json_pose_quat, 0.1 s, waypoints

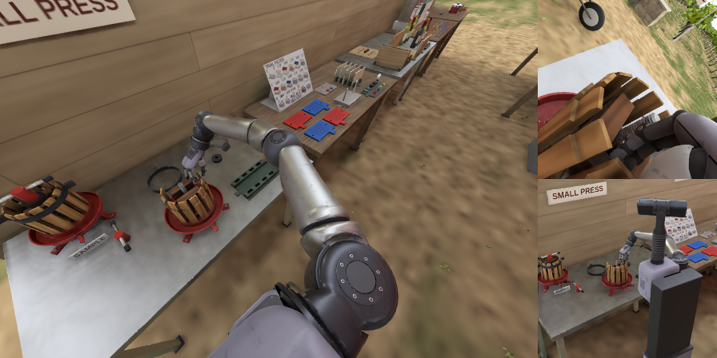R 586 -117 201, -1 2 -100, -13 99 2, 16, tips 12 24 104, 19 53 105, 5 53 106, -9 35 48. Base. Head -40 52. Camera 109 -50 712, 47 -39 -79, -64 -77 0
{"arm": {"position": [0.586, -0.117, 0.201], "rotation": [0.002, 0.066, -0.998, -0.009], "gripper": 0.016, "thumb": [0.012, 0.024, 0.104], "index": [0.019, 0.053, 0.105], "middle": [0.005, 0.053, 0.106], "ring": [-0.009, 0.035, 0.048]}, "base": [0.000, 0.000, 0.000], "head": [-0.697, 0.909]}

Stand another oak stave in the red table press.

{"arm": {"position": [0.586, -0.117, 0.222], "gripper": 0.020, "thumb": [0.012, 0.023, 0.104], "index": [0.019, 0.056, 0.105], "middle": [0.005, 0.055, 0.105], "ring": [-0.009, 0.035, 0.051]}, "head": [-0.686, 0.911]}
